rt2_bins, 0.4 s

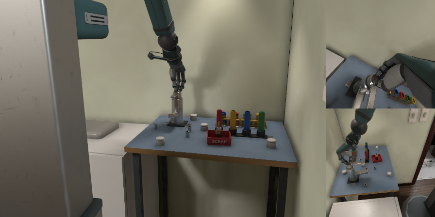R 694 -168 1014, -2 2 -100, 95 -30 -2, 12, tips 14 33 123, 21 59 124, 4 60 124. Base. Camera -522 -373 1231, 95 21 -24, 21 -98 -3

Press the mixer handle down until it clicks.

0 120 128 151 127 126 128 0 129 105 127 128 156 126 129 155 128 128 128 128
